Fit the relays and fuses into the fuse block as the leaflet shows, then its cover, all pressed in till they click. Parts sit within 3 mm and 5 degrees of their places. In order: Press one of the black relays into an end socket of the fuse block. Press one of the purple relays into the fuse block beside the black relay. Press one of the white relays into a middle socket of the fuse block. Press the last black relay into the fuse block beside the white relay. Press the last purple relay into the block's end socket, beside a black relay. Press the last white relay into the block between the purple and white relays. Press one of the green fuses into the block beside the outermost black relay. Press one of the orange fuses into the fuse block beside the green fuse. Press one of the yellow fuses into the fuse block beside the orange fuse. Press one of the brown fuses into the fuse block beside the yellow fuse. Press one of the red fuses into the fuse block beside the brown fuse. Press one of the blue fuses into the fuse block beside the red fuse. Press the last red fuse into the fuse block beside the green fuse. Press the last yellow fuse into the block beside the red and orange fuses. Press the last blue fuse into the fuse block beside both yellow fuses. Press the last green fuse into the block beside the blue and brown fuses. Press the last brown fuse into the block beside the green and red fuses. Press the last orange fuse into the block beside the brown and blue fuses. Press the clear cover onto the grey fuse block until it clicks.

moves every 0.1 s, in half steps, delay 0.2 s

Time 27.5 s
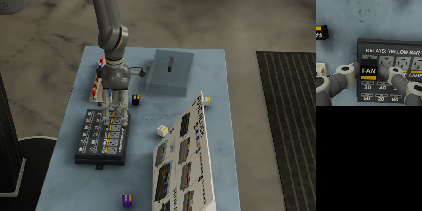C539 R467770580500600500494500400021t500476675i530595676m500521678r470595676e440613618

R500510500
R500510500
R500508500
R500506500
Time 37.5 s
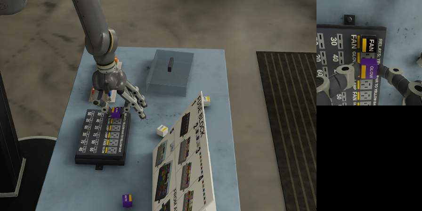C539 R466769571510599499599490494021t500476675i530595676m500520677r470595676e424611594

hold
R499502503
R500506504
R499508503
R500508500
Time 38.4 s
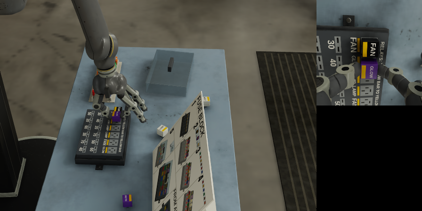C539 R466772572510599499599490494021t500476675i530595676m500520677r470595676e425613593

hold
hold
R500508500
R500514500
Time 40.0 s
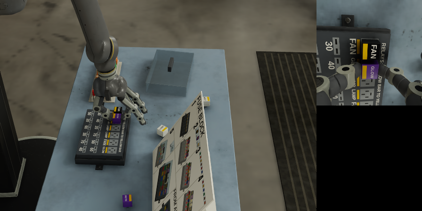C539 R466774572510599499599490494021t500477675i530595676m500521677r470594676e426615593

hold
R500498500t500511496m500482493
R500500500t500499500m500499500
R500502500t500498500m500501500
R500500500t500498500m500502500
R500484500t500497500m500503500
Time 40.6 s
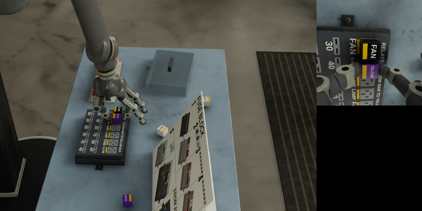C539 R466774572510599499599490494025t500475675i530595676m500523678r470594676e426615593

R502466499500498500500t500500499m500499500
R514450498500490500500t500492500i500510495m500508500r500510495
R529446495501480502500i500517491r500519489
R540462492500472504500t500492501i500520488r500520488
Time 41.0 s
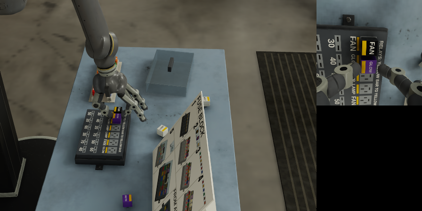C539 R467768571511599500599489497030t500472675i530597676m500526678r470596675e423610595

R549484491500468504500i500516489m500504500r500519488
R552498489500466504500i500512491r500513491
R552500489500466504500i500509493r500508494e523528502
R550500490499466503500r500503497
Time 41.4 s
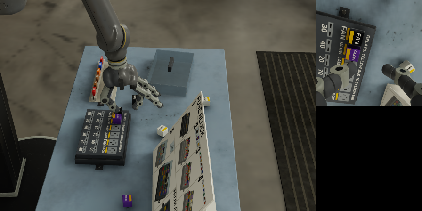C539 R477762569507600502597492521045t500465675i530619662m500533678r470621660e425611595

R551500492497466503500i500502498
R551500492497466503500r500502498
R552500489499466503500i500502498r500503497
R550500490499466503500i500504497r500503497
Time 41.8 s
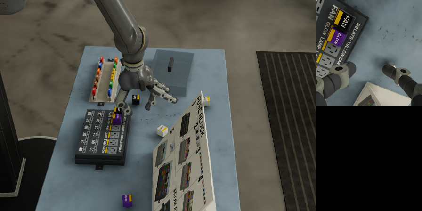C539 R488762567504600502589496546045t500465676i530622659m500534678r470621661e430618596

R550502490496466502500r500505496
R551506492496466502500i500502498
R549514492496468502500
R538534491498476501500r500503497
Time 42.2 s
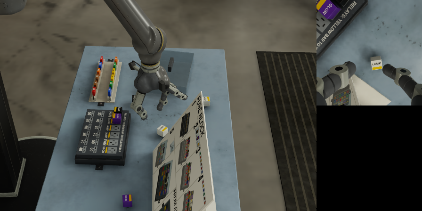C539 R500763565501600501573498568045t500465676i530625657m500534678r470622659e434626595

R524550495498484501500
R513548499
R503538501499498498500r500503497
R498520501
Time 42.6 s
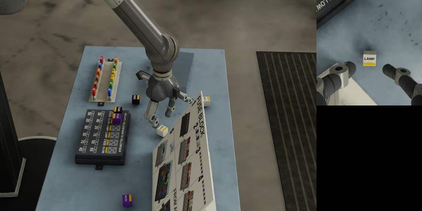C539 R506772564499600500563500578045t500465676i530625657m500534678r470622659e438639595

hold
hold
R500500500
R500502500
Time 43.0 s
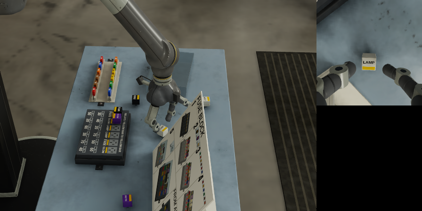C539 R506775564500600500563500578045t500465676i530625657m500534678r470622659e438640595

R500516500
R502528499
R502534499500498500500
R500532500
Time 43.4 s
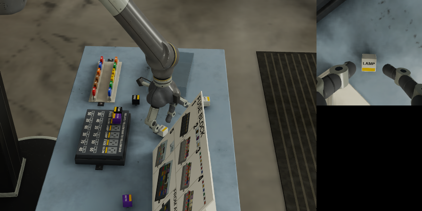C539 R506778564500600500563500578045t500465676i530625657m500534678r470622659e439643595

R500518500
R498506501
hold
hold
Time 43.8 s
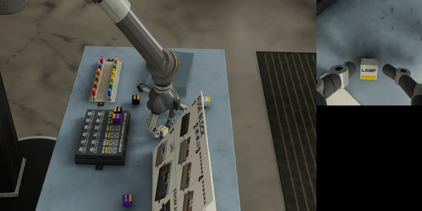C539 R506782564500600500562500578045t500465676i530625657m500534678r470622659e439647595

Rt500504500m500496500r500502498
Rt500511500m500488500
Rt500511500
Rt500501500m500499500r500503497
Rt500506498i500497503m500490497r500502498
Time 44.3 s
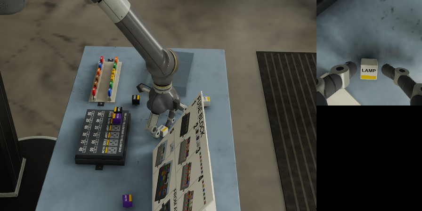C539 R506782564500600500562500578033t500471676i530625657m500527678r470621660e439647595

Rt500515495i500493506m500478491r500499501
Rt500523491i500493506m500466485r500496503
Rt500523491i500492506m500468485r500493505
Ri500492506r500492506
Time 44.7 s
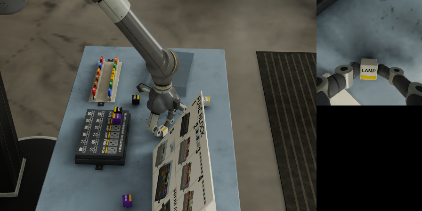C539 R506782564500600500562500578022t500475675i530621661m500521677r470619662e439647595

Ri500492506m500468485r500492505
Ri500492505r500492505
Ri500492505r500492505
Ri500492505r500492505
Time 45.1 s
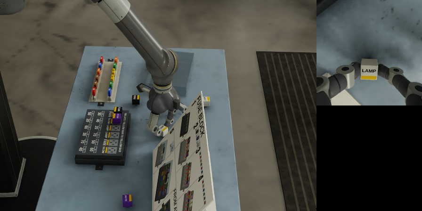C539 R506782564500600500562500578021t500476675i530611668m500521677r470610669e439647595

Ri500492505r500492504
hold
hold
R500496500i500499500r500496502
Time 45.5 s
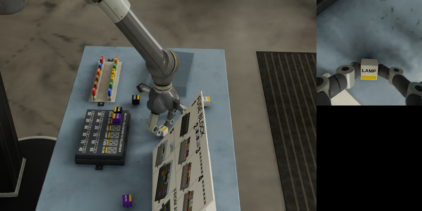C539 R506782564500600500562500578021t500476675i530601674m500521677r470600674e439647595

R500482500
R500462500
R500438500i500498501
R498420501500502500500
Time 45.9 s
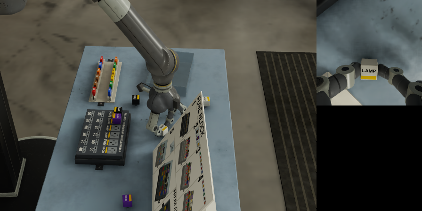C539 R506780564500600500562500578021t500476675i530599675m500521677r470595676e439643595

R488416499501508502500
R477426498501516502500
R467450495500526500500
R458474495501534502500
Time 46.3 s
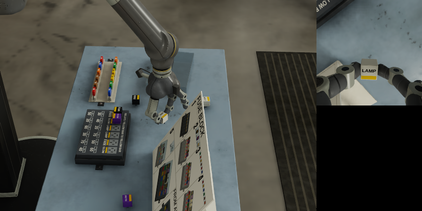C539 R504763563500600500566500575021t500476675i530597676m500521677r470595676e435628596

R454492495501536502500
R455498494500536500500
R455500494501536502500
R455500494501536502500
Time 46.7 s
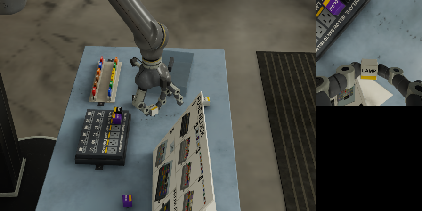C539 R495758562501600500583500556021t500476675i530597676m500521677r470595677e431619596

R459500497501536502500
R463498495501536502500
R467500495500534500500
R471500496500534500500
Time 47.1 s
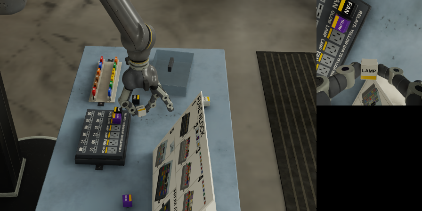C539 R486758561500600500595500531021t500476675i530597676m500521677r470595677e429615597

R476500496500536500500
R478500495500536500500
R480500496501536502500
R482498495501536502500
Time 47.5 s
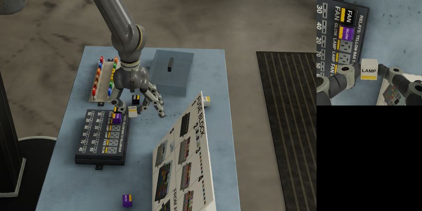C539 R479758560500600500600500503021t500476675i530597676m500521677r470595677e428613598

R485500496500534500500
R487500495500534500500
R489498494500536500500
R491498495500536500500
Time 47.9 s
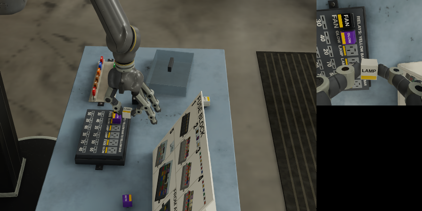C539 R476758559500600500597500476021t500476675i530597676m500521677r470595677e429612599

R489500496500536500500
R489502496500536500500
R490500493498534501500
R491500495500534500500
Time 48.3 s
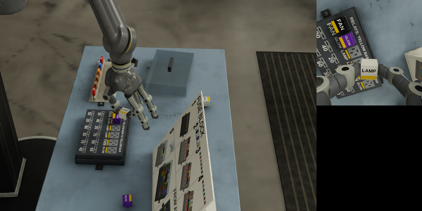C539 R473758558500600500586500449021t500476675i530597676m500521677r470595677e430611601

R489500496500536500500
R489500496500536500500
R491498495500534500500
R491498495500534500500
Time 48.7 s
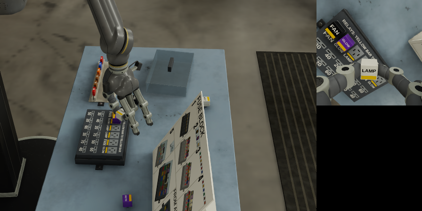C539 R471758557500600500569500427021t500476675i530597676m500521677r470595677e431611603

R489500494500536500500
R489500496500536500500
R489500496500536500500
R491500495500536500500
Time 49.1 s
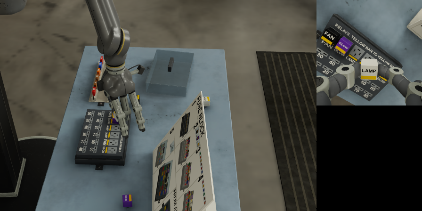C539 R469758556500600500546500411021t500476675i530597676m500521677r470595677e432611605

R490500493500534500500
R491502495500534500500
R491506495500536500500
R491516495500534500500
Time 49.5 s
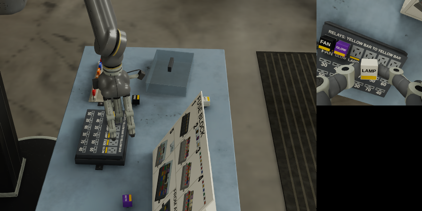C539 R467758554500600500520500402021t500476675i530597676m500521677r470595677e433612606

R491534495500526500500
R495550498500516500500
R497550499498508501500
R498542501
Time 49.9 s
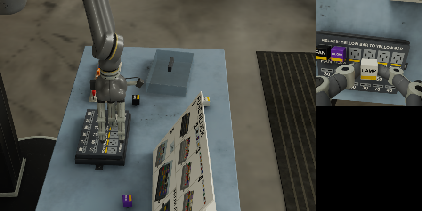C539 R465764554500600501497501400021t500476675i530597676m500521677r470595677e436617605

R500522500
hold
hold
hold
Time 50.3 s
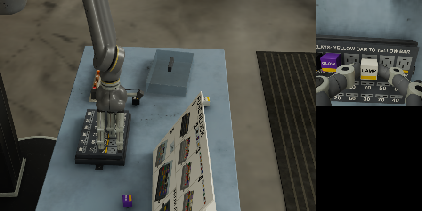C539 R465771553500600500495500400021t500476675i530597676m500521677r470595677e437621604

R501502502
R501504502500502500500
R498504501
R498506501
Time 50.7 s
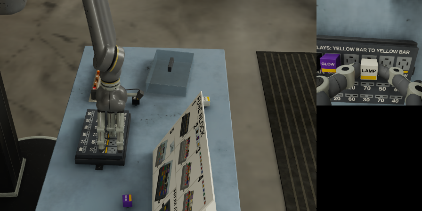C539 R465771554500600500494500400021t500476675i530597676m500521677r470595677e438622604

R500510500
R500510500
R500506500
hold
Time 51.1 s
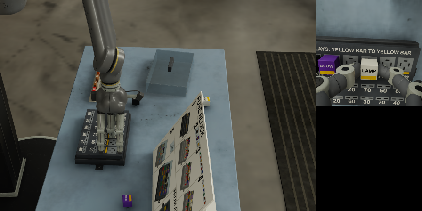C539 R465773554500600500494500400021t500476675i530597676m500521677r470595677e438623604

hold
R500508500
R500514500
R498516501
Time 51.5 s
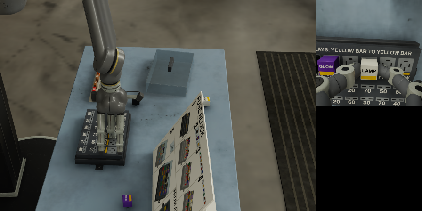C539 R465773553500600500494500400021t500476675i530597676m500521677r470595677e438623603

R498520501
R498524501
R500524500
R500518500
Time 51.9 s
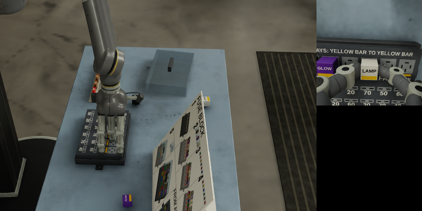C539 R465775554500600500494500400021t500477674i530597676m500521676r470595677e438625603

hold
R500510500
R500502500
R500498500
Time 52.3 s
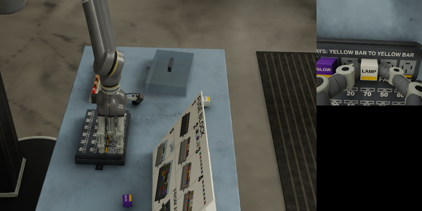C539 R465775554500600500494500400021t500476674i530597676m500521676r470595677e438625603

R500496500
R500494500
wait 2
R500498500t500511496i500499500m500483494
R500500500t500501500i500501500m500499500
Rt500499500i500501500m500501500
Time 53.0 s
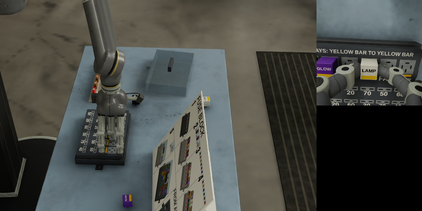C539 R465775553500600500494500400022t500476675i530597676m500521677r470595677e438624603

R500498500502500499500t500498500m500502500
R498482501t500497500i500499500m500503500
R499464503500498500500t500501499m500499499
R504448514500488500500t500493500i500509495m500508500r500510495
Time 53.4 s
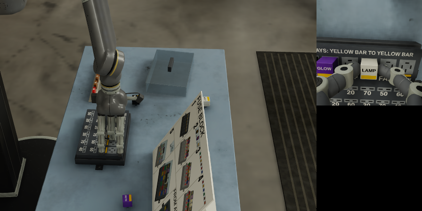C539 R465773553500600500494500400028t500473675i530597676m500524677r470595677e437623603

R508444527500478500500i500517490m500508501r500517491
R511462537500470500500t500493501i500516490m500508501r500522486
R512486541501466502500t500495501i500514490r500518487
R515498542501464502500i500512490m500502500
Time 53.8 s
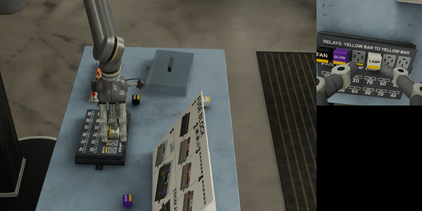C539 R466763559501600500509500400040t500467675i530611668m500531678r470611668e435613608

R515500542500464500500i500509492r500507494
R513500542500464500500i500506495r500504496
R511500543501464502500m500501500r500503497
R514500544501464502500
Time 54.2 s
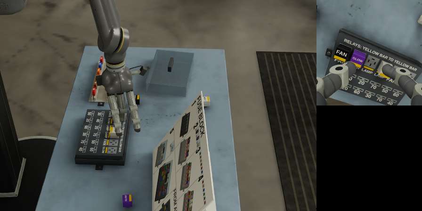C539 R469762568500600500537499407045t500465676i530623658m500533678r470623659e435611611

R515500542500464500500
R513500542500464500500
R510500541500464500500
R513500542502464499500
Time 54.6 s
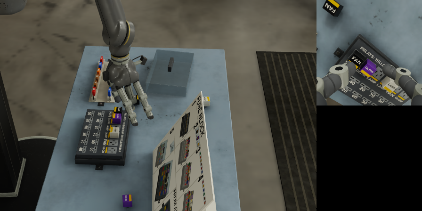C539 R472763578500600500562500421045t500465676i530624657m500533678r470624657e436609614

R513500542502464499500
R513500542500464500500
R513500542500464500500
R513500542500464500500
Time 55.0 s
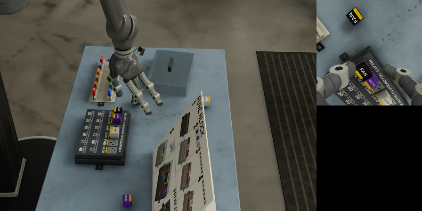C539 R475763587500600500581500442046t500465676i530624657m500533678r470624657e436607616

R513500542500464500500
R513500542500464500500
R513500542500464500500
R513504542500464500500
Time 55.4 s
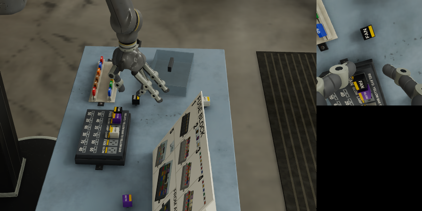C539 R478763597500600500595500467046t500465676i530624657m500533678r470624657e436607619

R514512540500464500500
R511530533501472502500
R509548524500480500500
R504552514500488500500
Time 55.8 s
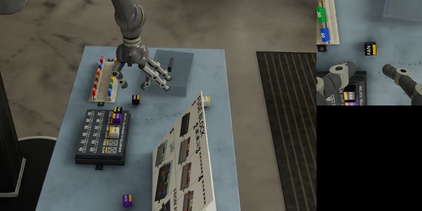C539 R481766605500600500600500493046t500465676i530624657m500534678r470624657e439609622

R500540504
R500522500
hold
hold
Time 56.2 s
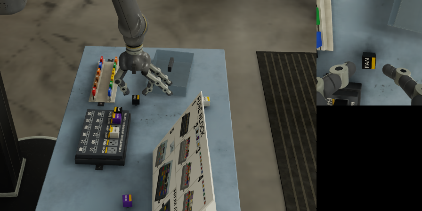C539 R482775607500600500600500498046t500465676i530624657m500534678r470624657e443616621

hold
R500514500
R500530500
R500536500
R500530500500498500500
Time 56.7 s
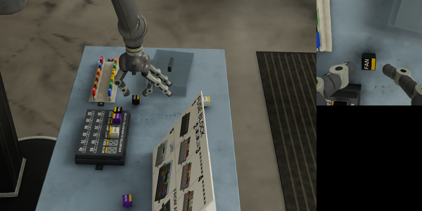C539 R482777607500600500600500498046t500465676i530624657m500534678r470624657e444619621

R498518501
hold
hold
hold
